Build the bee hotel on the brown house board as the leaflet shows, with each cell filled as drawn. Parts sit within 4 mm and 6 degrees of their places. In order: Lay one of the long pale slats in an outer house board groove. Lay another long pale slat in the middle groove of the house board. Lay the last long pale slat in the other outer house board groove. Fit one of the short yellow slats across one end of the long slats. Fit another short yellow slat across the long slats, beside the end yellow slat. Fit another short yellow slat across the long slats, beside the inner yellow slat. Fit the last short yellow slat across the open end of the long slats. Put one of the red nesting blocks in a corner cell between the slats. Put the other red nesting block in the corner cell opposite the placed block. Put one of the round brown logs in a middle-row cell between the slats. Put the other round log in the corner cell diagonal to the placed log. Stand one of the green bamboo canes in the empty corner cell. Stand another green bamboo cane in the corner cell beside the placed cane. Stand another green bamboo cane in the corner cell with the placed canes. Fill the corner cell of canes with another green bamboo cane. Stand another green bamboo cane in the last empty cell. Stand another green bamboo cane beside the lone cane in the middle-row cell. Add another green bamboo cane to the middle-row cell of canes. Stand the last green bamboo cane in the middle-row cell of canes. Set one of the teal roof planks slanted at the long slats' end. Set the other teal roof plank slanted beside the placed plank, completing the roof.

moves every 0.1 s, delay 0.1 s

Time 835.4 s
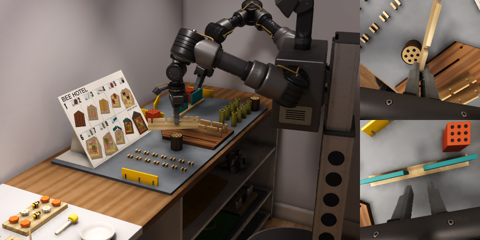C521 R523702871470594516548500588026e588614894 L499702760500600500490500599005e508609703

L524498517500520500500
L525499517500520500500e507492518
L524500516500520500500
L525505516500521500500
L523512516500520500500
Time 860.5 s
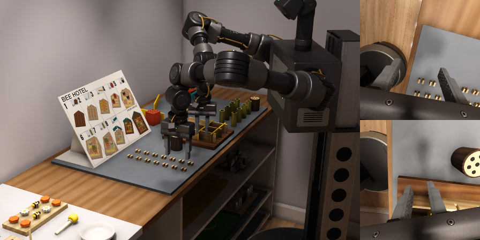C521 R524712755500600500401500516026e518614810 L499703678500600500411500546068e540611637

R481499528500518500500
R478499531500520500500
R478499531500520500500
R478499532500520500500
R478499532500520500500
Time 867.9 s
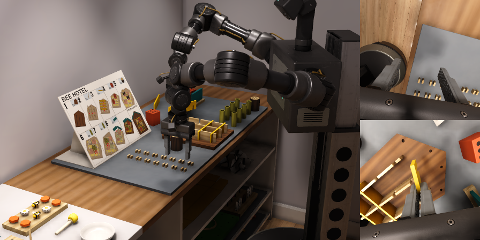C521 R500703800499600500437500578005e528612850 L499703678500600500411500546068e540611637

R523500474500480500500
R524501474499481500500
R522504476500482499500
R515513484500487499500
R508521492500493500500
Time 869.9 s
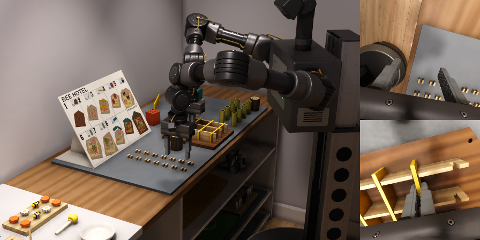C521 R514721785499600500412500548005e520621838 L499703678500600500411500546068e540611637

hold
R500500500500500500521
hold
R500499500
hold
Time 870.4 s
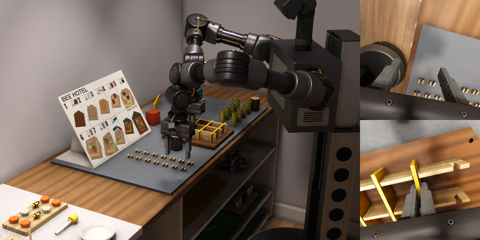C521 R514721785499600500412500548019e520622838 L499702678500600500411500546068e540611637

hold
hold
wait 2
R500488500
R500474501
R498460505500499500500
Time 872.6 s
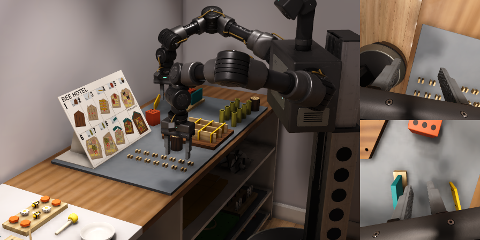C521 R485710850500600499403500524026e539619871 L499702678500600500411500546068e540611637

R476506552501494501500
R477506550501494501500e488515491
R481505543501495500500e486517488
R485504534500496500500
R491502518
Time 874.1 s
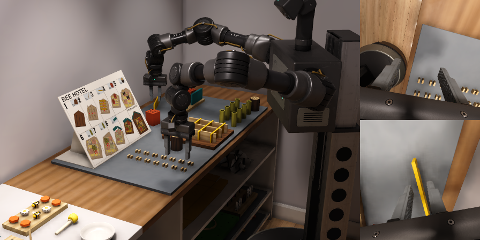C521 R472721874500600500401500513026e531631865 L499703678500600500411500546068e540611637

R500512500
hold
hold
hold
hold
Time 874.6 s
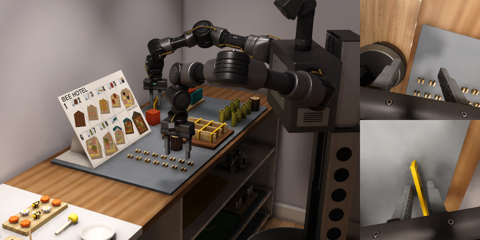C521 R472725874500600500401500513026e531634865 L499702678500600500411500546068e540611637

R500500500500500500474
hold
hold
hold
hold
hold
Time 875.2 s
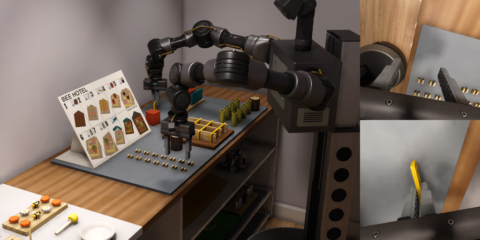C521 R472725874500600500401500513005e531634865 L499702678500600500411500546068e540611637

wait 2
R500486499
R502474496500501500500
R507467481500503500500
R513470465500505500500
R517476452500506500500
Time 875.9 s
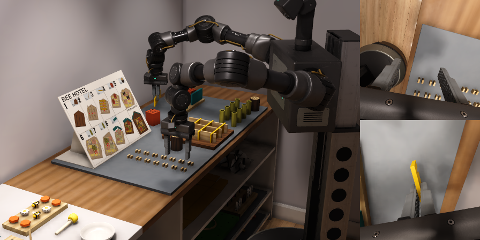C521 R474716870500600500401500515005e532629866 L499702678500600500411500546068e540611637

R519483446500506500500
R520488444500507500500
R520488443499507500500
R521488442499508499500
R521488442499507499500e494484485
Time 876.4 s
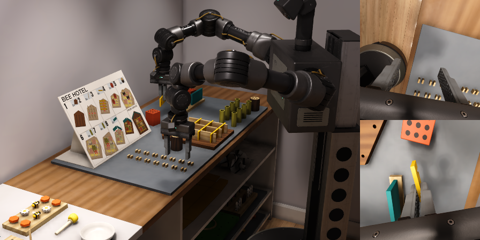C521 R483708843499600500404499526005e536622869 L499703678500600500411500546068e540611637

R520488443500507499500e492479479
R520488442500507500500e490482477
R521488442500508500500e489487476
R520488443499507499500e489485472
R520489444499507499500e489482467
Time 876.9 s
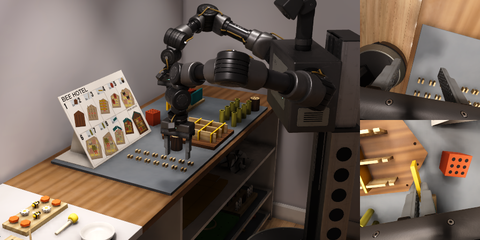C521 R493702815499600501408499538005e532614860 L499703678500600500411500546068e540611637

R519492446499507500500e489485466
R516505454500506500500
R512519465499505500500
R507529481
R503529493
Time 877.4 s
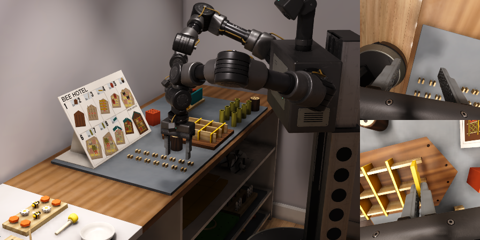C521 R501704792500600500412500547005e526611844 L499703678500600500411500546068e540611637

R501519500500500500500
hold
hold
hold
hold
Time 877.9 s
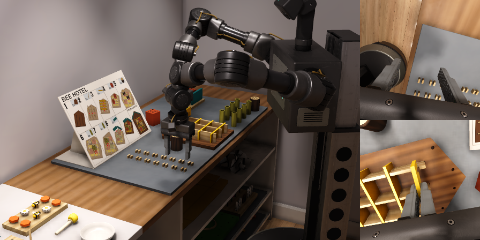C521 R501710791499600500412500548005e523616843 L499702678500600500411500546068e540611637

R499508500
R499515500
R500517500
R500514499
R500514500
R501515500
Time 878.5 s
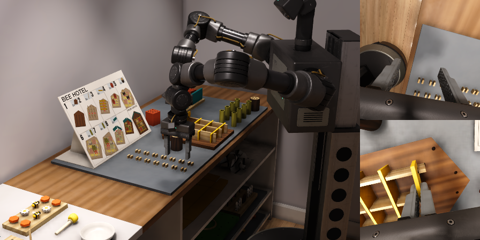C521 R501716791500600500412500548005e522620842 L499703678500600500411500546068e540611637

R501513500
R500508500
hold
hold
R500500500
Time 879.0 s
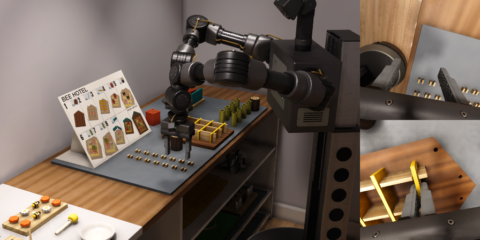C521 R501721791500600500412500548005e521624842 L499703678500600500411500546068e540611637

hold
hold
R500500500500500500521
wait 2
R501499500
hold
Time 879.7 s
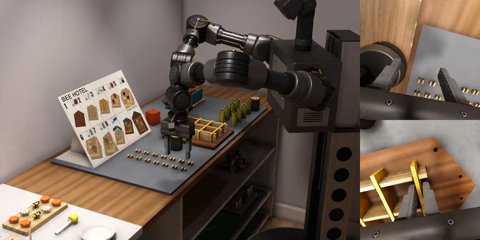C521 R501721792500600500412500548019e521624842 L499702678500600500411500546068e540611637

hold
R500500500
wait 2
R500498500 L500498500
R500492500e500490499 L500492500e500492500
R500483500e500481499 L500483500e500483500
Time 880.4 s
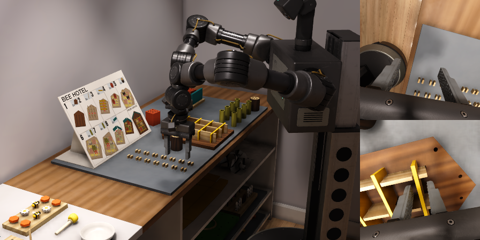C521 R501721792500600500412500548026e521624842 L499702678500600500411500546068e540611637

R500475500e500475500 L501475500e500476500
R501471500e501473501 L501471500e501474500
R500472500e501474501 L500472500e501474500
R500476500e500476500 L500476500e500476500
R500477500e500477500 L500478500e500477500
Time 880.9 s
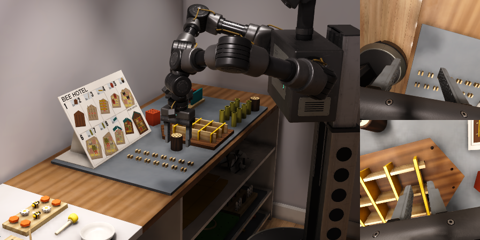C521 R501707792500600500412500548026e521610842 L499688678500600500411500546068e540598637

R500480500e499479500 L500480500e499479500
R500487500e499485499 L500487500e498484500
R500495500
L500500500
hold
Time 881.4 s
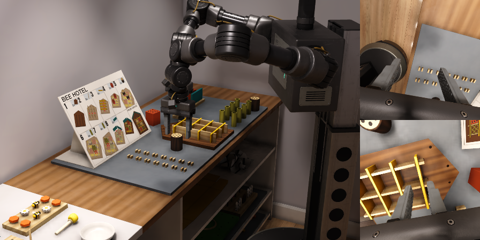C521 R501702792499600500412500548026e521604842 L499683678500600500411500546068e540591637

hold
hold
R498500503500504500540
R495501506500509500540
R491502510500514500536
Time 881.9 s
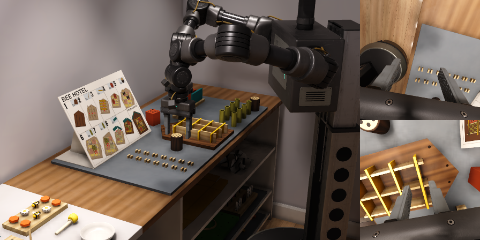C521 R500702792500600500414500551039e521604842 L499683678500600500411500546068e540591637

R490502511500518500500
R489501512500520500500
R489501513500519500500
R489502513500519500500
R489502513500519500500
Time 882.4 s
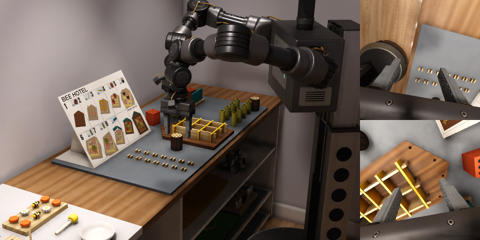C521 R494703799500600500436500577067e522607846 L499683678500600500411500546068e540591637

R489502512500520500500
R489502513500520500500
R489502512500519500500
R489501512500519500500
R489502512500519500500
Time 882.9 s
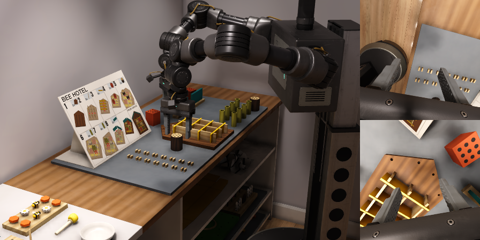C521 R489704804500600500462500592067e522609849 L499683678500600500411500546068e540591637

R489502513500519501500
R489502513500519501500e501502503
R489502512500520500500
R488502512500520500500
R489502512500519500500
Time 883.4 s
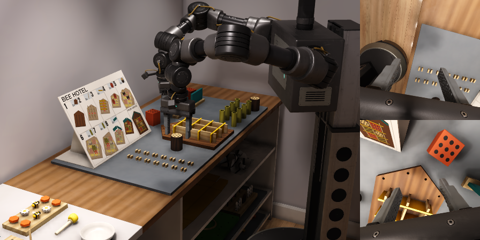C521 R484705810500600500495500600067e523611851 L499683678500600500411500546068e540591637

R489501512500519500500
R489502513500519500500
R489502513500519500500
R489502513500519500500
R489502512500520500500
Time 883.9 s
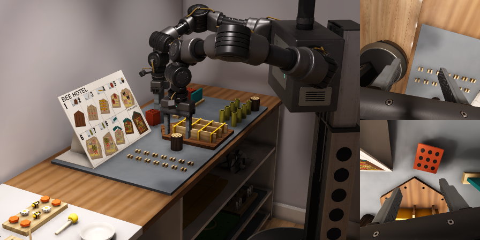C521 R478706817500600499528501596067e523614852 L499683678500600500411500546068e540591637

R489502512501520500500
R489502512501519501500
R489502512500518501500
R491502511500516500500
R493501509500513500500
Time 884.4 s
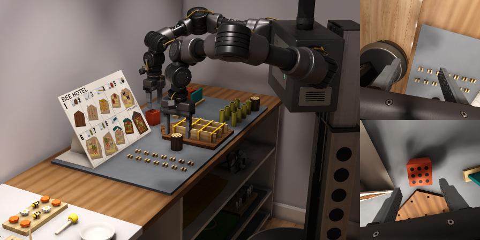C521 R473707823500600500557501582067e523616851 L499683678500600500411500546068e540591637

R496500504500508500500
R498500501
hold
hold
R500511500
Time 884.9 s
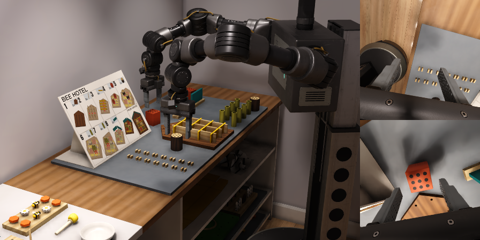C521 R471707824500600500565500576067e522618851 L499683678500600500411500546068e540591637

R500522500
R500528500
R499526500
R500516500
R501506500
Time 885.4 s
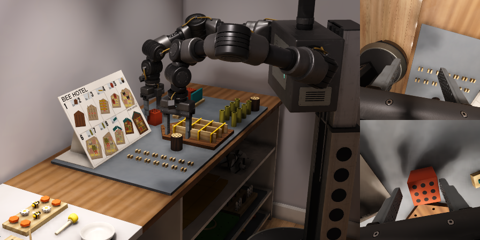C521 R471718824500600500565500576068e521624850 L499683678500600500411500546068e540591637

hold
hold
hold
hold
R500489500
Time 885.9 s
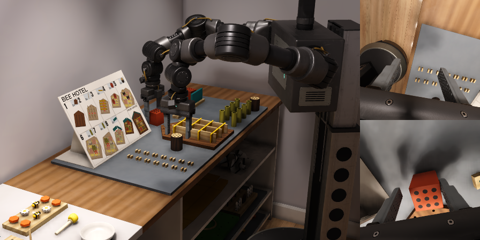C521 R471718824500600500565500576067e521625850 L499683678500600500411500546068e540591637

R500478500e502483504
R501471500
R502473500
R501482500
hold
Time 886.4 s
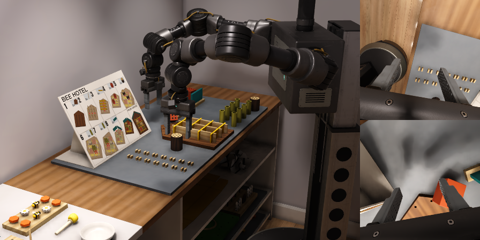C521 R471708824500600500565501576067e522618851 L499683678500600500411500546068e540592637

hold
L500500500
hold
R503500499502502501500
R507501497504506503500
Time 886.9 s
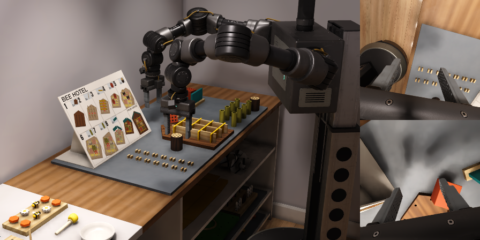C521 R471707824500600500565500576067e522617851 L499683678500600500411500546068e540592637

R513502495507510504500
R518502493509513506500e500492499
R521502492511514507500e497490492
R522502491511515507500e495490487
R522503492511515507500e493492481
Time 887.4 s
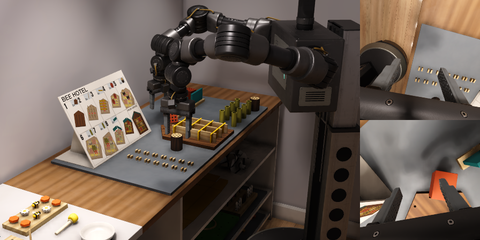C521 R479708822492599515579497562067e523614851 L499683678500600500411500546068e540591637

R522502492511515507500e491491474
R522502492511515507500e490490468
R523502492511515507500e489492462
R520501493510514506500e491491463
R517501493509512505500e493491465
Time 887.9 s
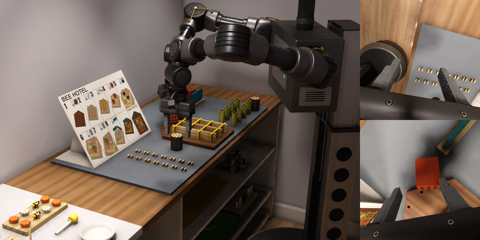C521 R490709817487592536592498539067e518610838 L499683678500600500411500546068e540591637

R512501496506509504500e495495472
Re498495485
R502500500501501500500
hold
hold
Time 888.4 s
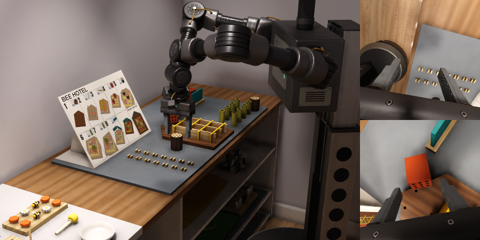C521 R494710816487589544595499530067e516607827 L499683678500600500411500546068e540591637

R499509504
R497518509
R496525513500500499500
R496525513
R497522511
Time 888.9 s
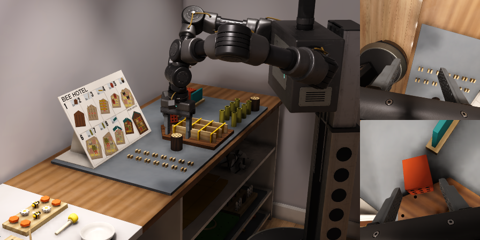C521 R493717820488589544595498530067e516612829 L499683678500600500411500546068e540591637

R498517507500500500500
R499509504
hold
hold
hold
R500500500500500500472
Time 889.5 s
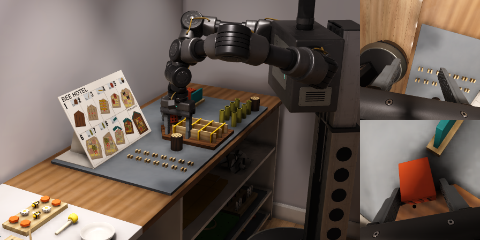C521 R492723822488589544596498530067e515617830 L499683678500600500411500546068e540591637

hold
hold
hold
hold
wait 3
R500486500
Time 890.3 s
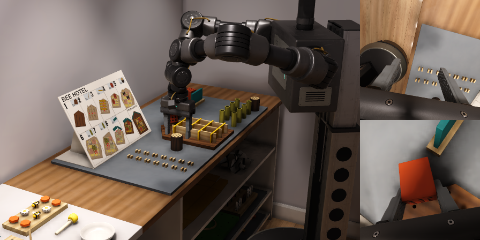C521 R492723822488589544596498530048e515617830 L499683678500600500411500546068e540591637

R501474500499501500500
R507470502493503500500
R514476504486505499500
R517485505481506499500
R517494505480506499500
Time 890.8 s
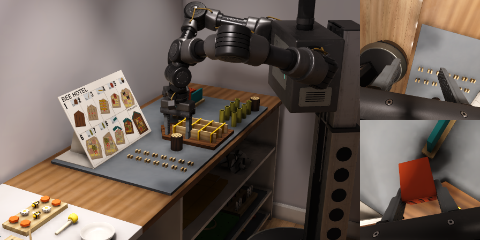C521 R495712823490594534597501525048e519609840 L499683678500600500411500546068e540591637

R518499504480506498500e527507558
R518500504481506498500e530513557
R517500504481506499500e533512553
R517500504480507499500
R518499504480507499500
